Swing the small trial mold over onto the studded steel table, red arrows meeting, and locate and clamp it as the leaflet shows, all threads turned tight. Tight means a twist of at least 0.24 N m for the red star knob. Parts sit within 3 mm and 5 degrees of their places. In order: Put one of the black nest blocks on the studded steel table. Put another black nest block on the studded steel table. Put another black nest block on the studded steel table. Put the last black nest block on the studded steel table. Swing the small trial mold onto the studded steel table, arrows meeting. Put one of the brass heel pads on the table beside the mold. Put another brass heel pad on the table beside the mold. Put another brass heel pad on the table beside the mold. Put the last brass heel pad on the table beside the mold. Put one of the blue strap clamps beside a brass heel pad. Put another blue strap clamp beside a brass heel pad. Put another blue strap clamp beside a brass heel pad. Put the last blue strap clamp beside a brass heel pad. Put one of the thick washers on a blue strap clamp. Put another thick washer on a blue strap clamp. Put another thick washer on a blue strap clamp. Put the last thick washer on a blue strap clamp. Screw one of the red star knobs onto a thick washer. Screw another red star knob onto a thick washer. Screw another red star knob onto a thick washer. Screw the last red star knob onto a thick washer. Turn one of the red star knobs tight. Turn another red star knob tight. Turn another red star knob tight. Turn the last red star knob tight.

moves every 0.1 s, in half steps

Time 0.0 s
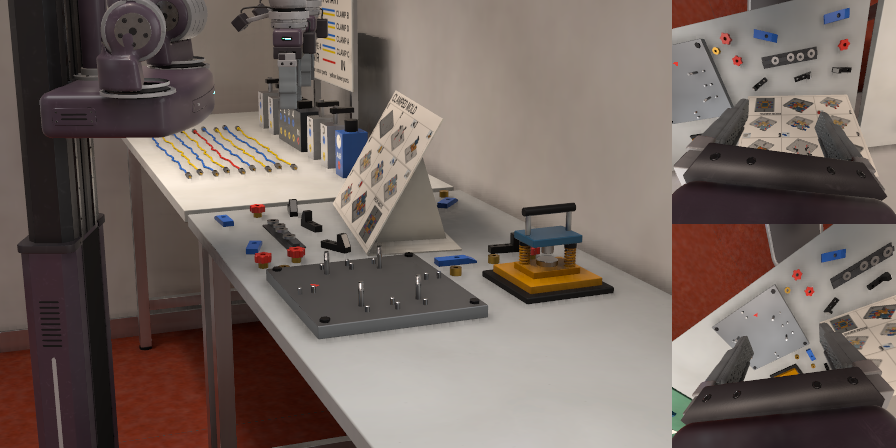C515 R481568717499600500504500600094e437458711 L487566783500600501505499600094e443458796

R498498500 L498498500
R498504500 L498504500
R498518500e500518500 L498518500e500518500
R498534500e498536500 L498534500e498536500
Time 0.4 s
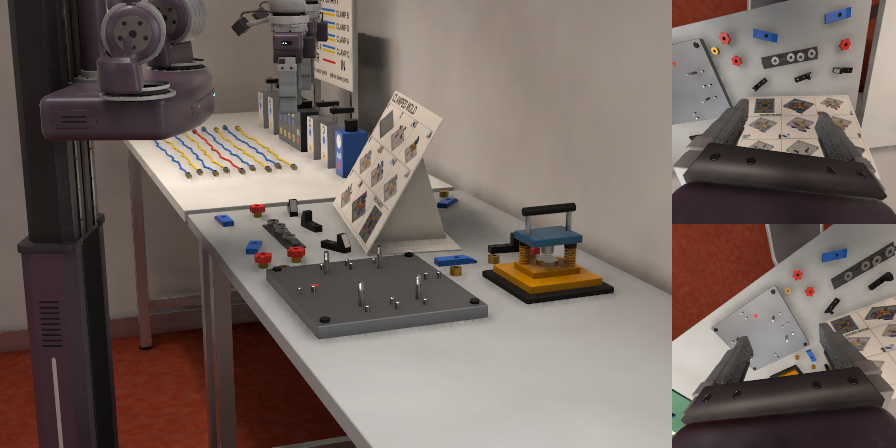C515 R481571717499600500504500600094e438459711 L487570783500600501505499600094e443459796

R498546502e500546500 L498546500e500546500
R500552502e508546501 L498552500e506546499
R498548500e504544500 L498548502e504544498
R498542500e500542500 L500542502e500542500
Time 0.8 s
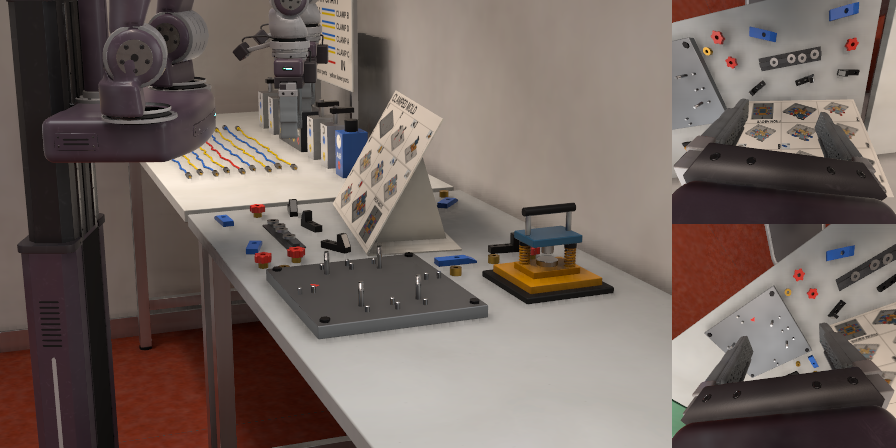C515 R481581717499600500504500600094e439469711 L487579783500600501505499600094e444469796

R498538500e498540500 L498538500e498540500
R498530500e492538499 L498530500e492538503
R498512500e488524499 L498512500e490524503
hold
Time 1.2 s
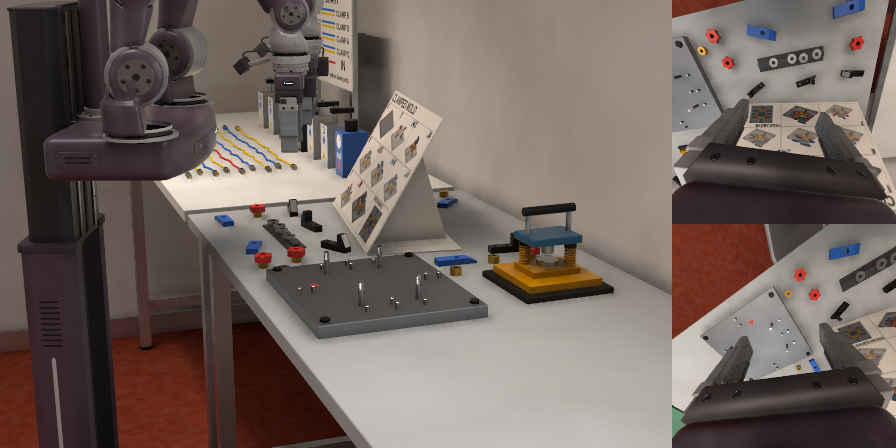C515 R481587717499600500504500600094e437477711 L487585783500600501505499600094e443477796

hold
hold
hold
R499502472500508500500 L496518522500482500500
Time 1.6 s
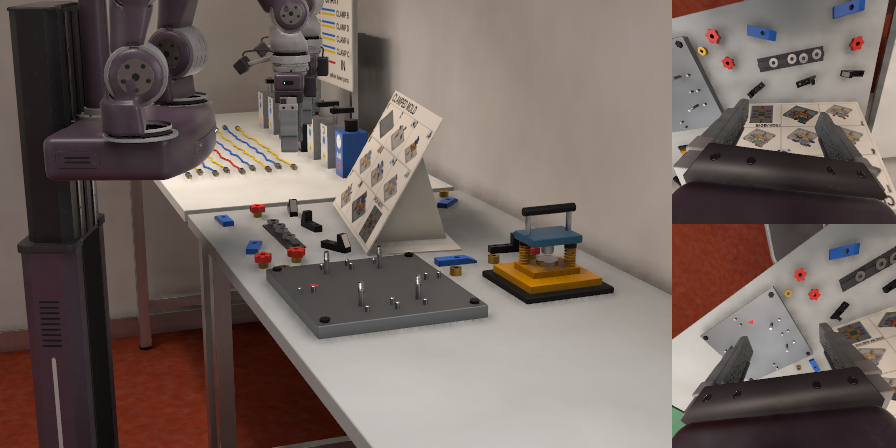C515 R481587717499600500505500600094e437477711 L487586783500600501504499600094e443477796

R499504437500518498500 L493538545498460500500
R496504409500526498500 L492554568500442498500
R490506392500532500500 L495566582502430498460
R479506385498534500500 L498570588502424500460
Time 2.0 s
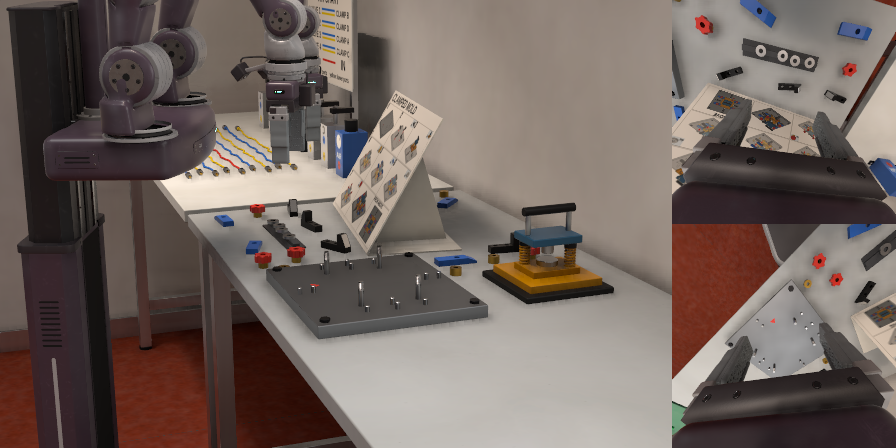C515 R480588700500600501522499598094e437477705 L486596796500600500467500594086e450480800

R467506382496536500500 L498572592502422500460
R451506384496536500500 L497574594502422498486
R438506390496536502500 L493574594502422498500
R425506397496536502500 L486572593502422498500
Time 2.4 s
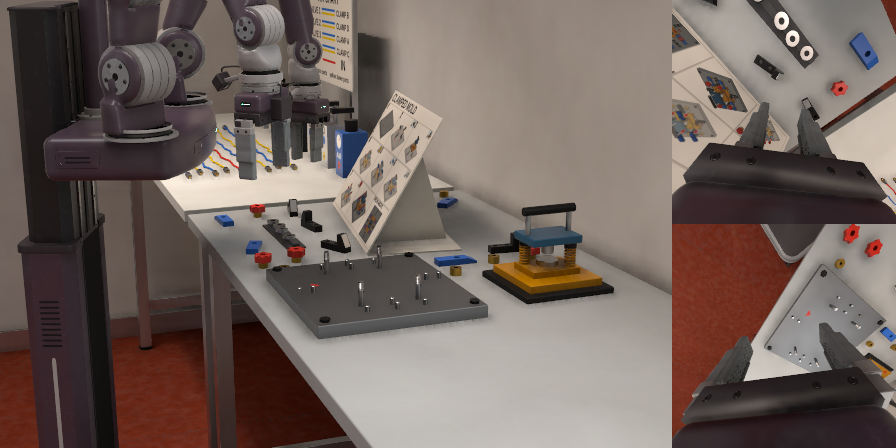C515 R470590674500600502549498587094e435477697 L486614817499600499417500555042e464489811

R416506402496536502500 L478572592504422498500
R409506411496536502500 L468570585504424498500
R405506417496536504500 L461566574502428498500
R400506420496536504500e484502482 L463552558502442498500e512548570
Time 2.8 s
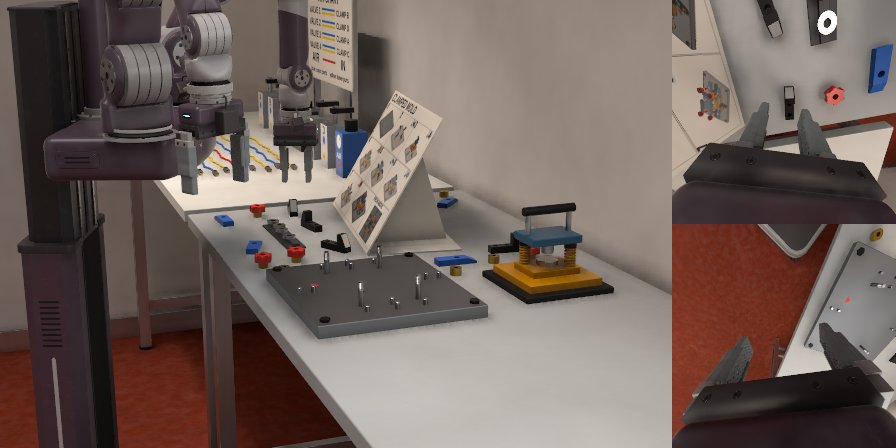C515 R454591657501600501568498573094e429478689 L480628833499600500400499510042e471502829

R398506424498536504500e472506465 L469538543502456498500
R399506428498536502500e470508460 L479522522502476498500
R405506433498532502500e470508462
R419506447498526504500e475510469 L498500500500498500500
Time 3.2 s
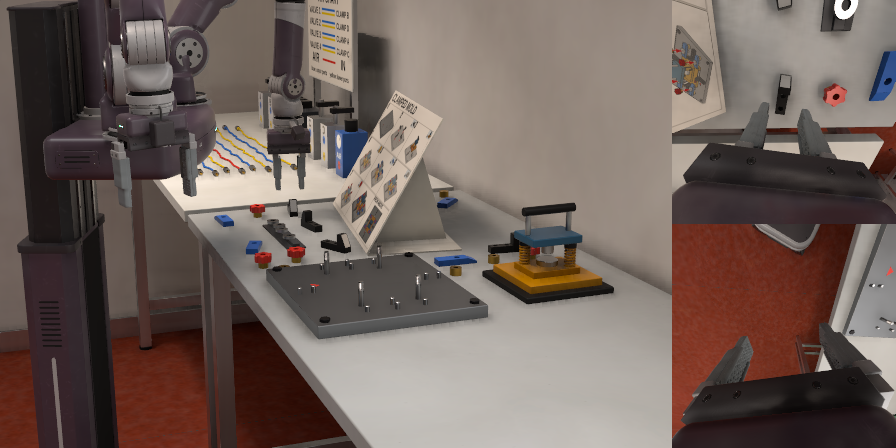C515 R434593642502600501584498554094e423480681 L476634838500600500401500490042e472507836

R440502461498520504500e480508478 L500498500
R468500478498512504500e491504489
Re498502496
hold
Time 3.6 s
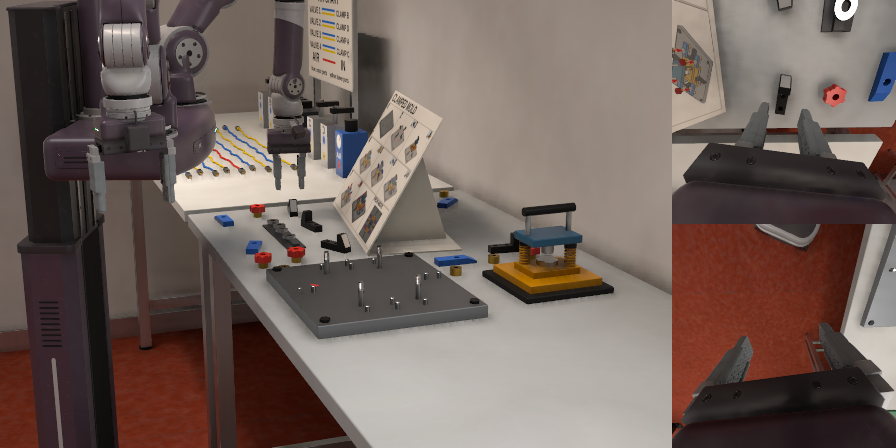C515 R426593637500600500589500545094e420481678 L476633838500600500401500489042e472507836

hold
L502520498
L507542495502498500500
L509550495
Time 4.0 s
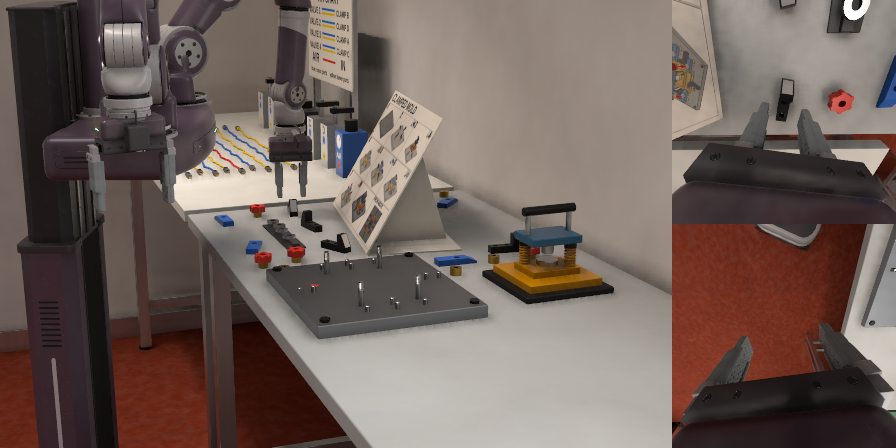C515 R426593637500600500589500546094e420481678 L477639837499600500401499489042e475511837

L506546497
L502536500500500498500
L498524500
L498512500
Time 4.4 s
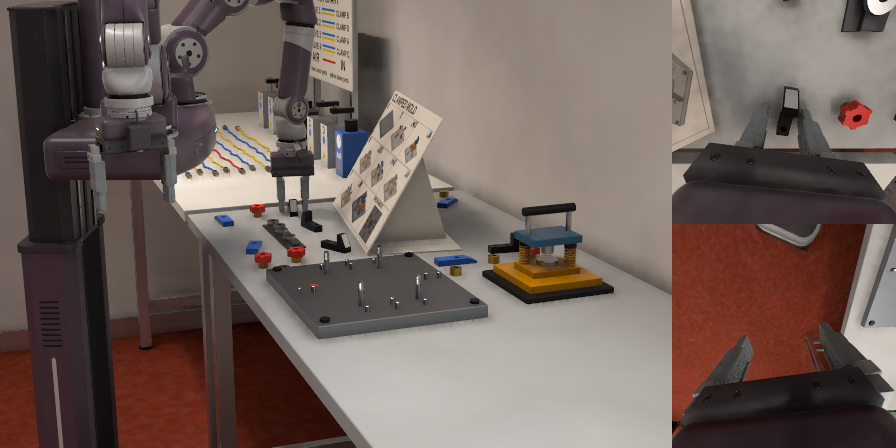C515 R426593637500600500589500546094e420481678 L478646837500600500401500488042e479520838

hold
hold
L500498500500500500460
L498498500500500500460
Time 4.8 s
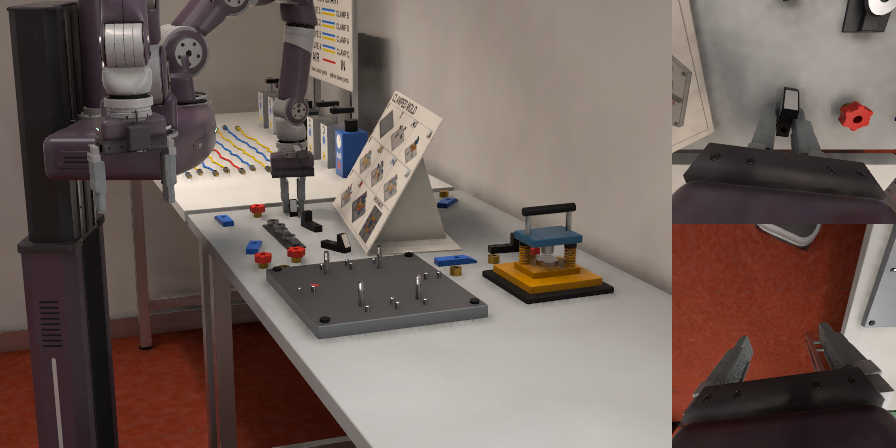C515 R426593637500600500589500546094e420481678 L478647837500600500401500488017e479520838

L498498500500500500475
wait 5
L500498502
hold
hold
hold
L498468500
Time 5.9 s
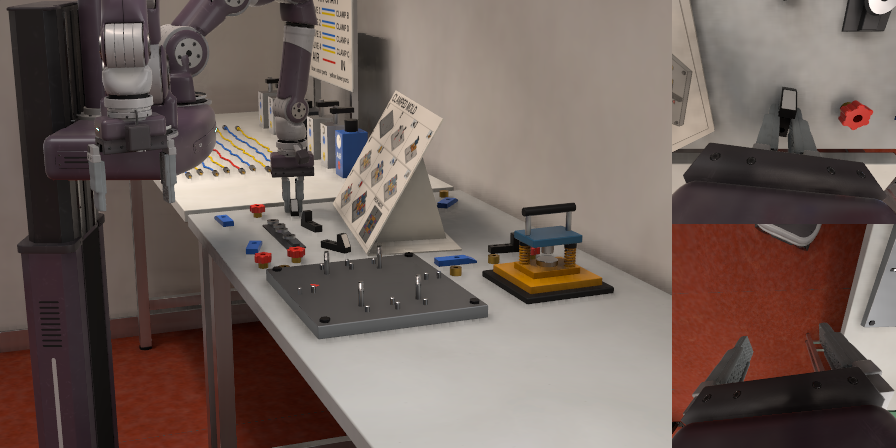C515 R426593637500600500589500546094e420481678 L478647837500600501401500488018e479520838

L501438494498500500500
L505422470498498500500
R496500500 L510424443
L518448411498496500500
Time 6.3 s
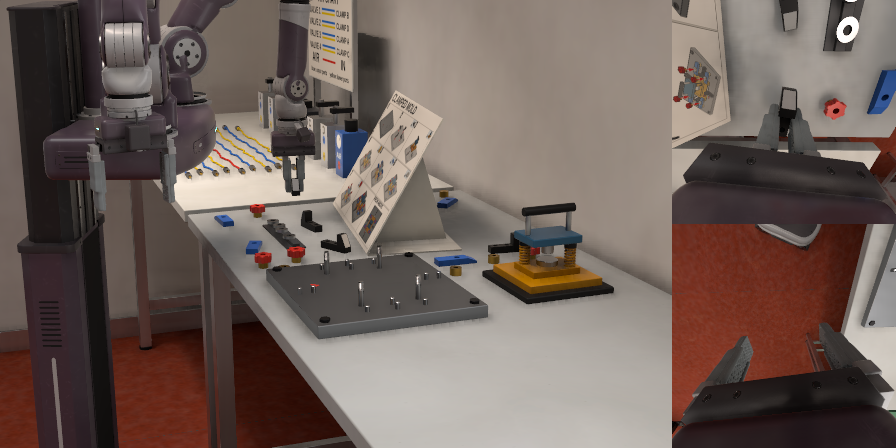C515 R426593637500600500589500546094e420481678 L479634833501600500401501488018e474505829

L524480390498494500500
L526494380498494500500
L524498380498496500500
L524498378498496500500
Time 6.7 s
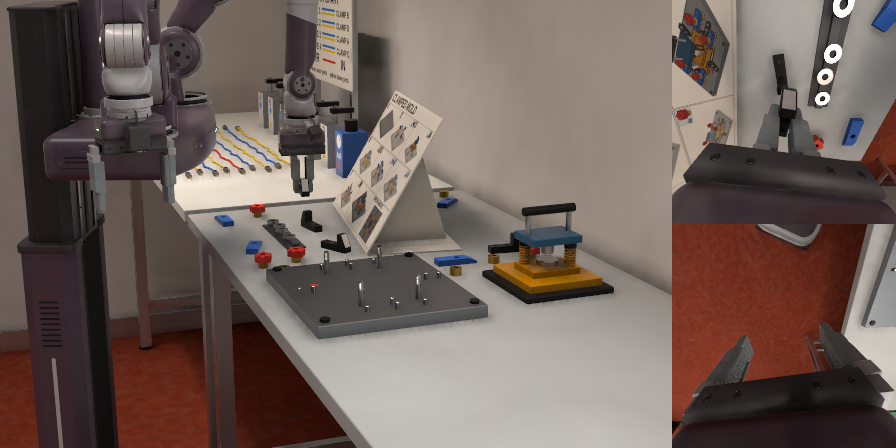C515 R426593637500600500589500546094e420481678 L485629806500600500401500484018e478502806

Re500500498 L524498380498494500500e483504397
Re500500496 L524496378498494500500e472508406
L526494378500496500500e476508411
L528492374498496500500
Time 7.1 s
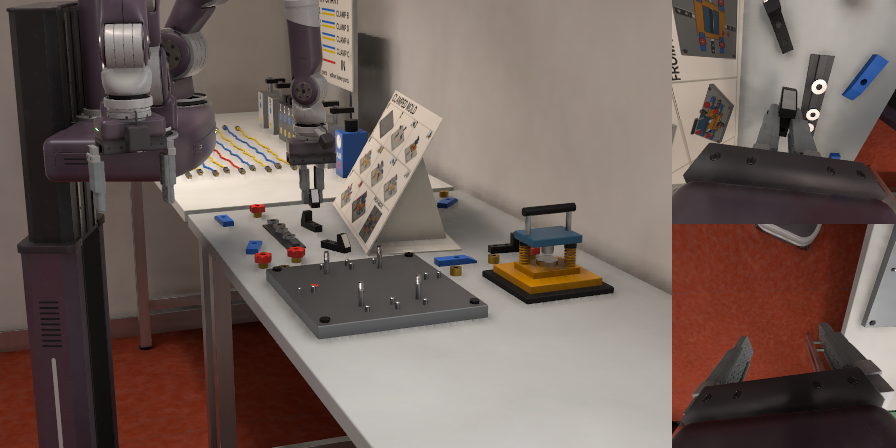C515 R426593637500600500589500546094e420481678 L489629784500600501402500480018e475504785

R500498502 L528496374496494500500
L528496374496494500500
L526496378498494500500
L526496378
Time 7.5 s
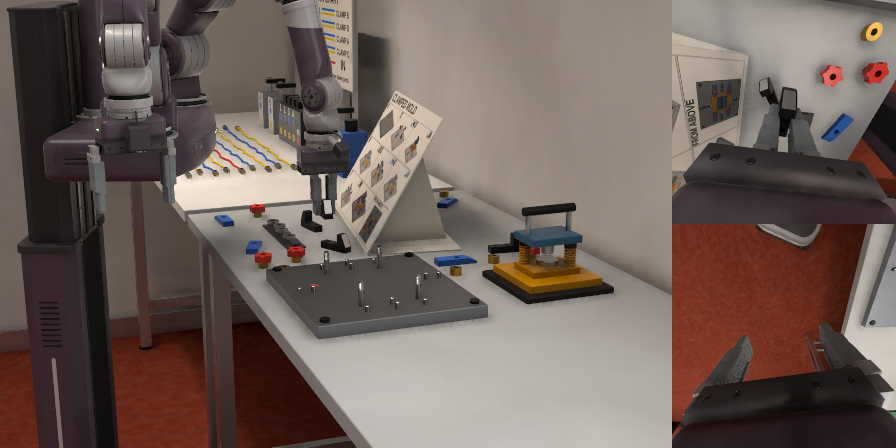C515 R426593637500600500589500546094e420480678 L496628754500600501403501476018e472507769

L526496376496496500500
L526496374496494500500
L526496376498494500500
L525502382498496500500
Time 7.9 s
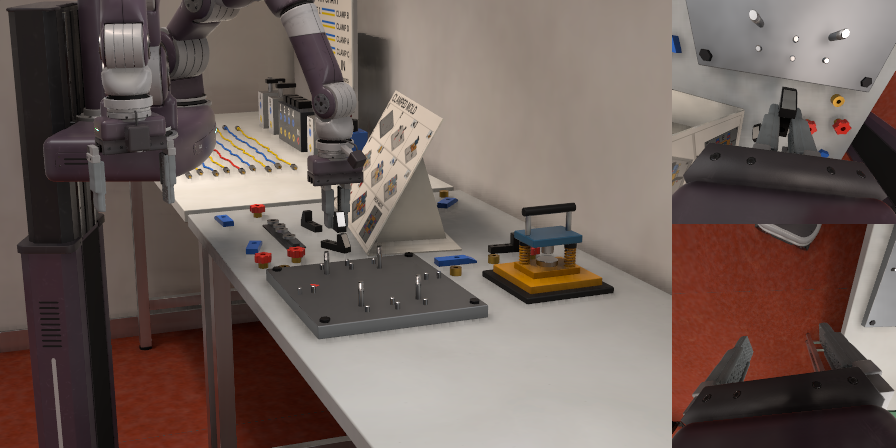C515 R426593637500600500589500546094e420480678 L502627728500600501404500472018e471515756

L522514394496496500500
L514532427496496500500
L508542461
L504530484
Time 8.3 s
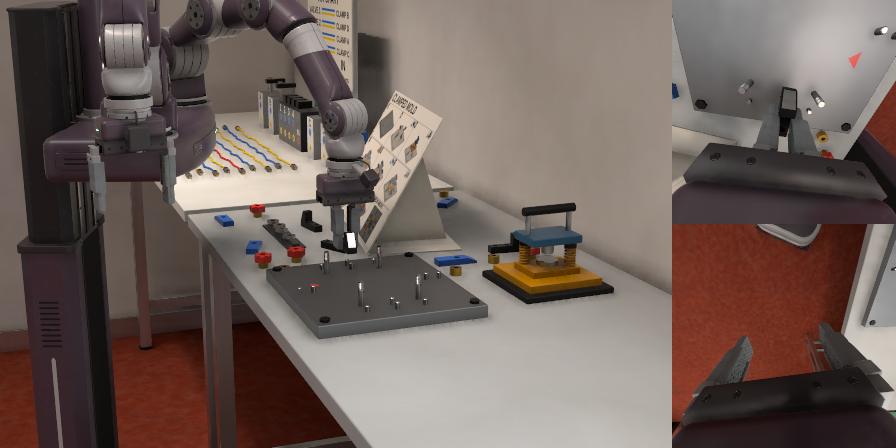C515 R426593637500600500589500546094e420480678 L505632712500600501405500470018e472527748

hold
L498500502
hold
hold
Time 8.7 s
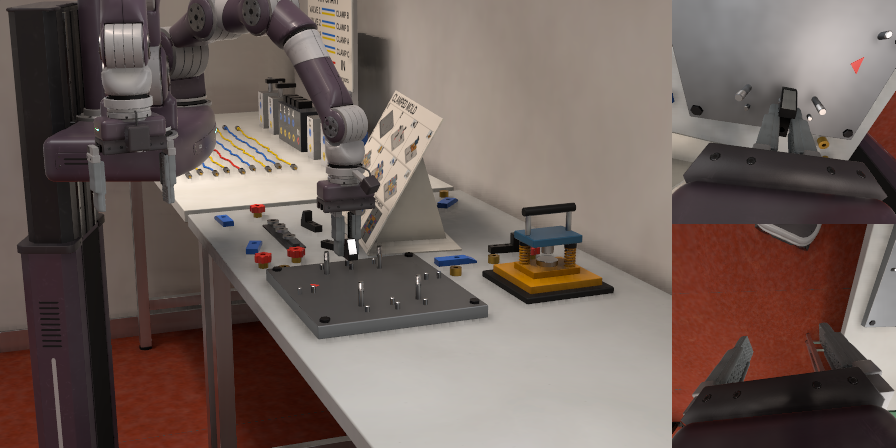C515 R426593637500600500589500546094e420480678 L505635711500600500405500470018e472529748

hold
L500500502
L504504502
L506506501
L506506501
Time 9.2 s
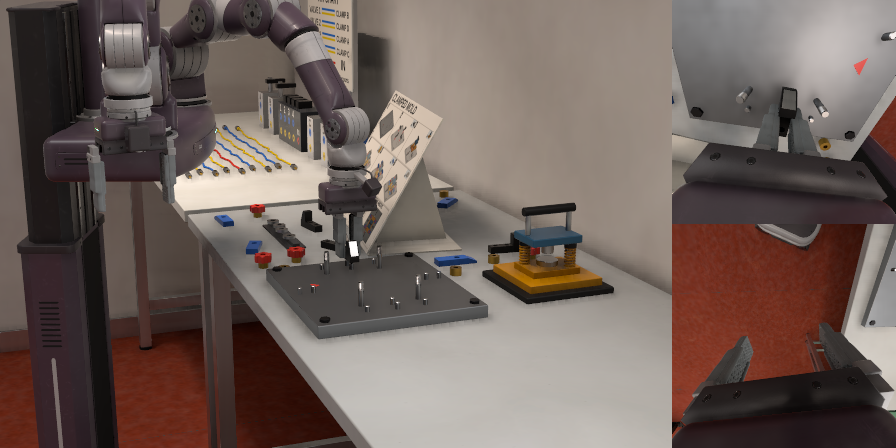C515 R426593637500600500589500546094e420480678 L506636711500600500405500470018e472530748

L506506501
L502508500
L500508502
L498508502
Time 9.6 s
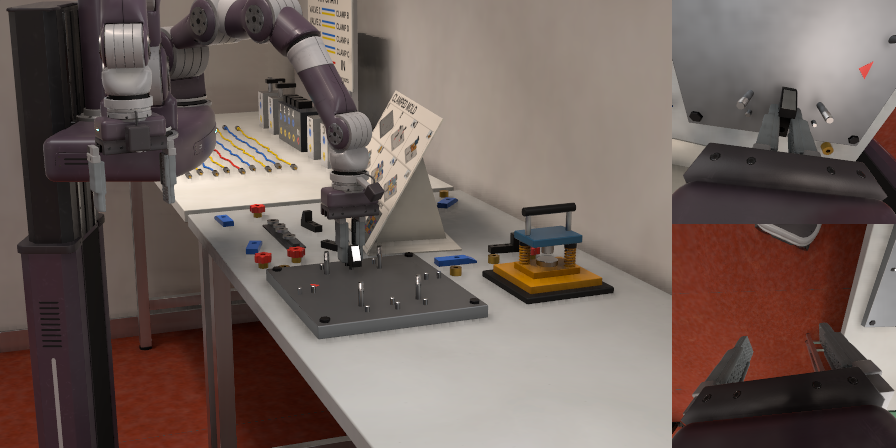C515 R426593637500600500589500546094e420480678 L507638710500600500405500470018e473532747

L498508502
L498510502
L500510502
L500510502
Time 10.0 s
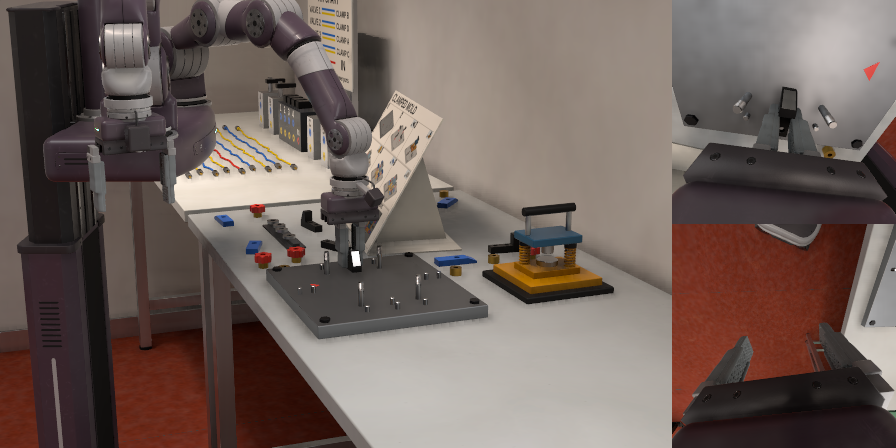C515 R426593637500600500589500546094e420480678 L507640710500600500405500470018e473534747

L498506502
hold
hold
L500498502500500500500
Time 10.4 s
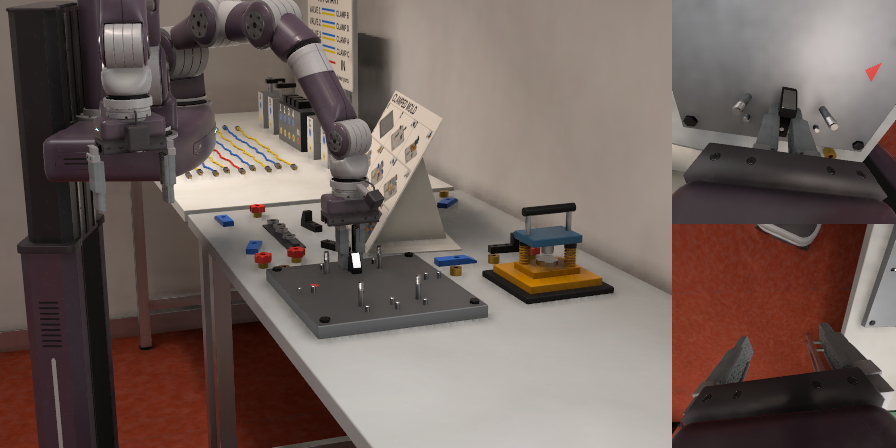C515 R426593637500600500589500546094e420480678 L507641710500600500405500470018e473535747

hold
hold
hold
L500498502500500500513
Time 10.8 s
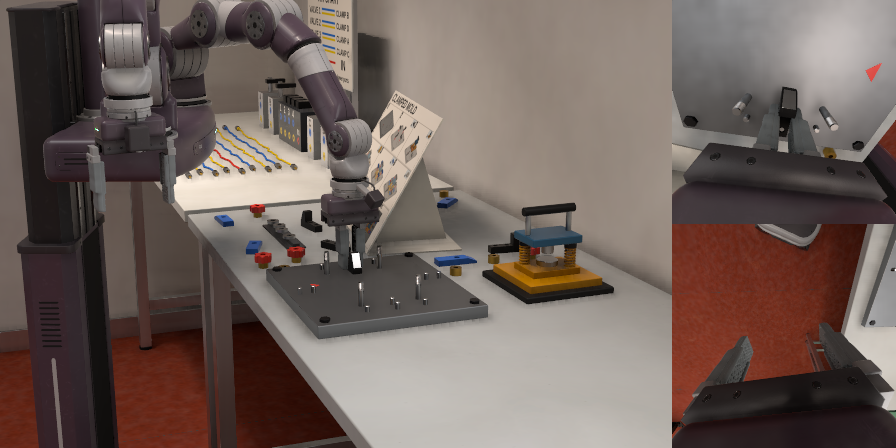C515 R426593637500600500589500546094e420480678 L507641710500600500405500470018e473535747

L498500502
L498502502
L498502504
hold
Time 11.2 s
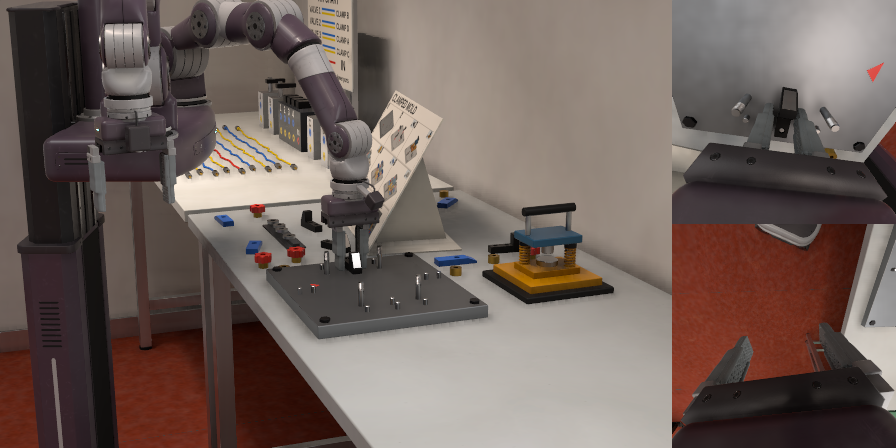C515 R426593637500600500589500546094e420480678 L507641710500600500405500470031e474535747

L498480502
L498448502
L496428520498500500500
L490426551498502502511
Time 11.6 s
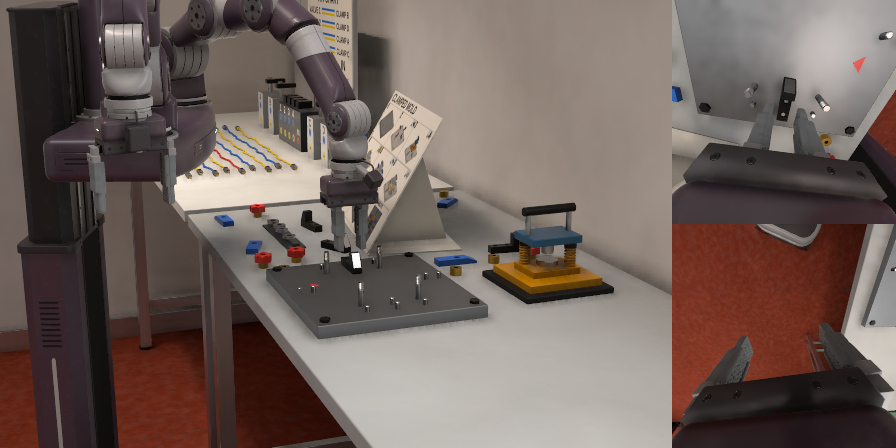C515 R426593637500600500589500546094e420480678 L507631713500600499405500470031e472527749

L486450585500504502500
L484488611502504500500
L482514625502504500500
L480520629502506500500
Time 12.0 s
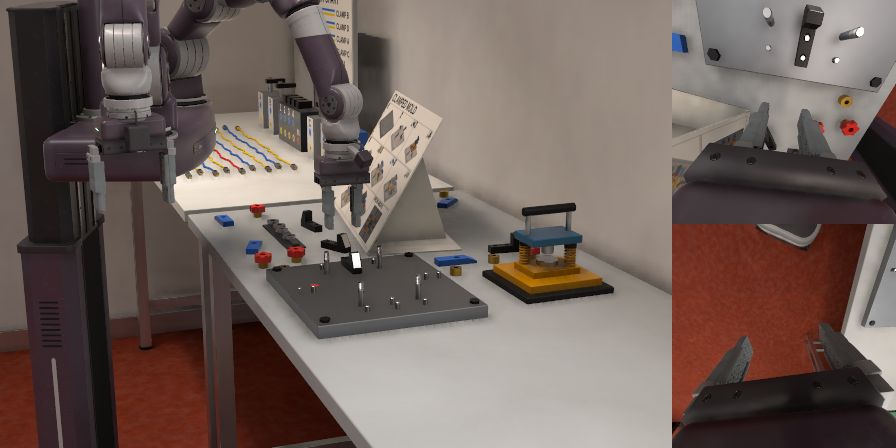C515 R426593637500600500589500546094e420480678 L504629736500600499404500473042e473515760

L480520629502506500500
L479522631502506500500
L480522625502506500500
L480522623
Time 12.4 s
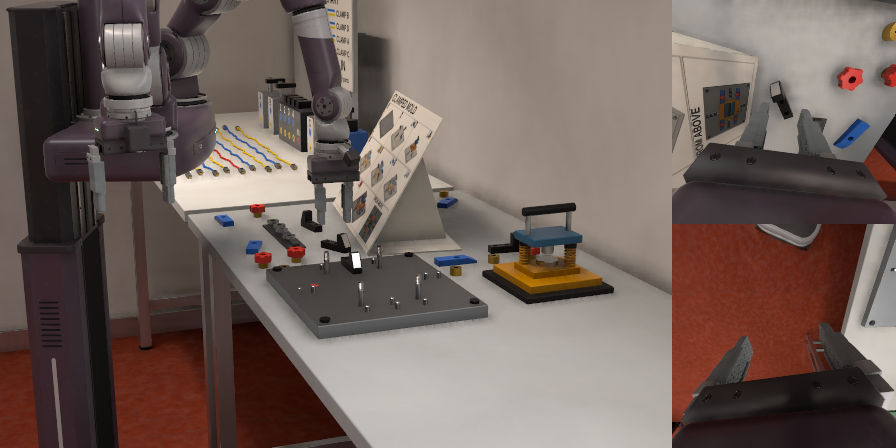C515 R426593637500600500589500546094e420480678 L500633763500600499403500477042e477511773

L484518605502504500500
L487514583502504500500
L490508553
L493504523
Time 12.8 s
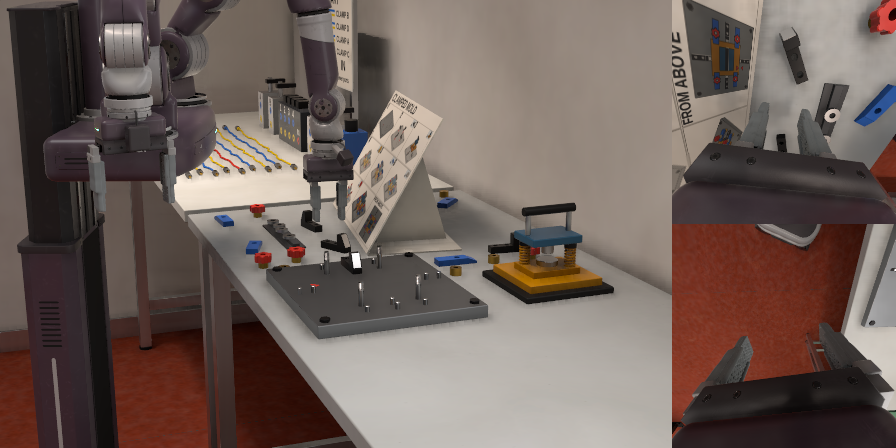C515 R426593637500600500589500546094e420481678 L498636777500600499402500479042e480512784

hold
hold
L500498502
B500497502
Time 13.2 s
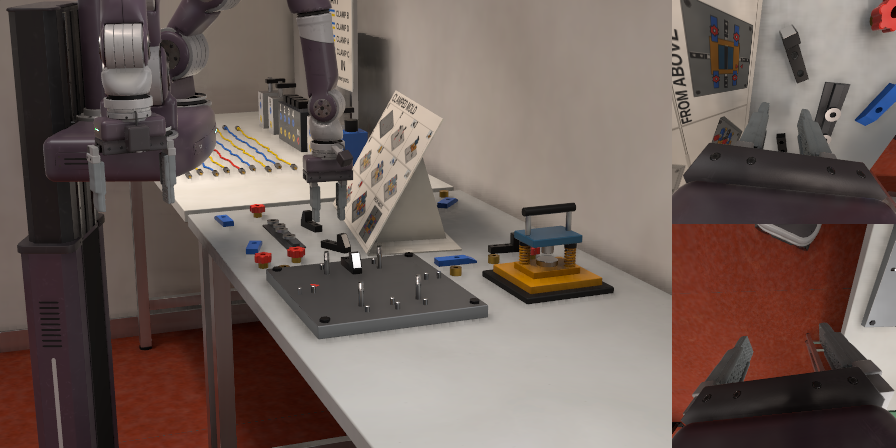C515 R426593637500600500589500546094e420481678 L498636777500600500402500479042e480512784

B500489507
B500478515
B500467522
B499457529
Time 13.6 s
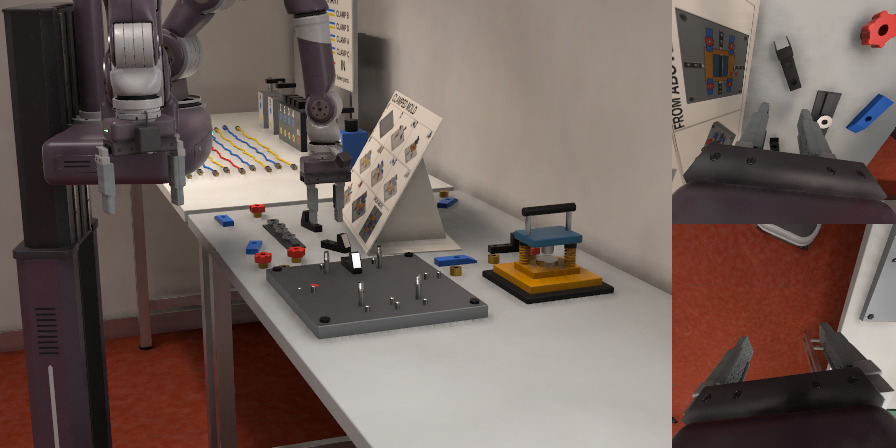C515 R432593628500600500587500550094e423480670 L496636772500600499403500474042e479512778

B500449534
B500443538
L500500502 B501437542
B501436543
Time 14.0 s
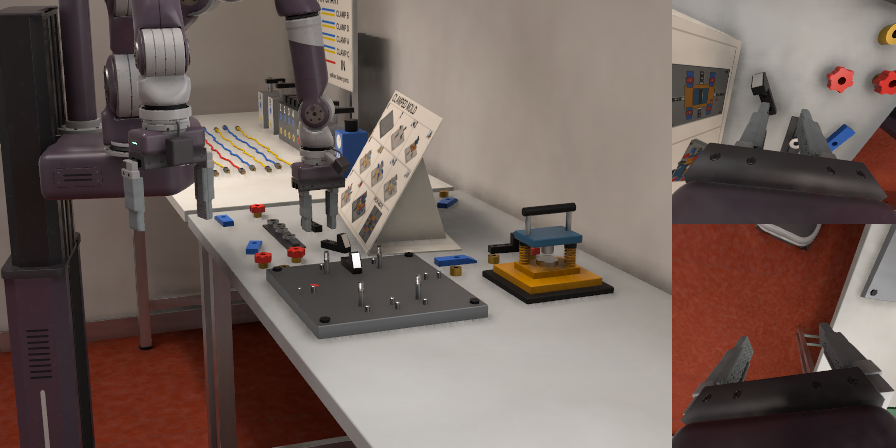C515 R446593606500600500580500560094e432481649 L493636757500600500407500463042e475512763

B501435543
B500437542
B500440540
B500445537
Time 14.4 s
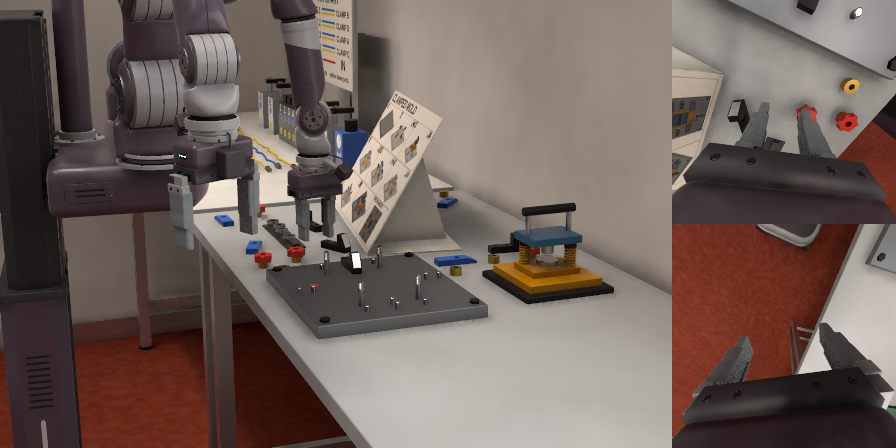C515 R463593586500600500572500569094e444480626 L492636741500600500412500452042e473512744

B500453532
B500462526
B500471519
B500482512
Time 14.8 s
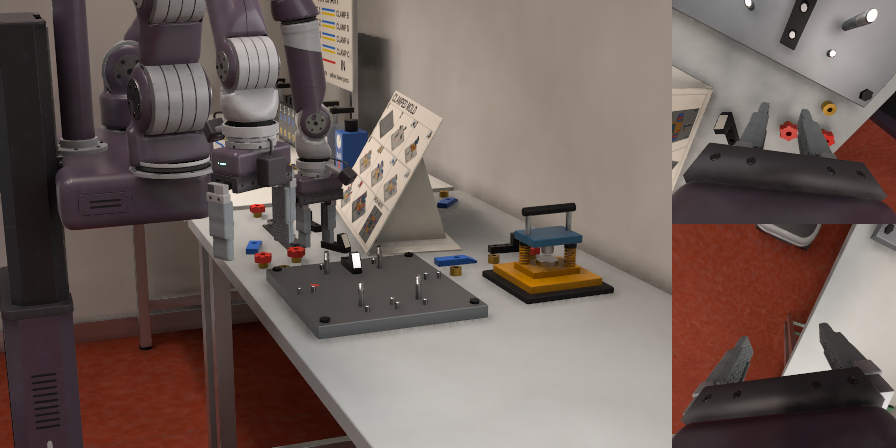C515 R475593575500600500567500574094e454480613 L492636732500600500416500446042e473512733

hold
hold
L497498510 B500500500
L496498532500502500500
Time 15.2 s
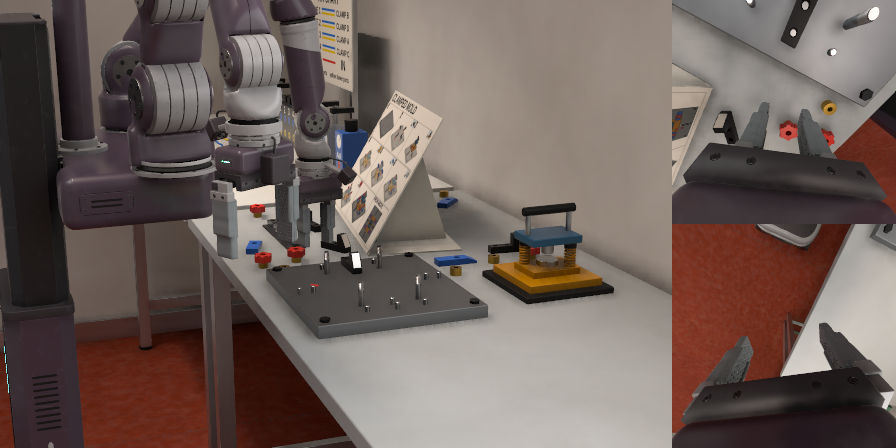C515 R475593576500600500567500575094e455480612 L492636734500600499416500445042e473512732

L497496558
L494494590500504498500
L491494616500506498500
L490494628502506500500
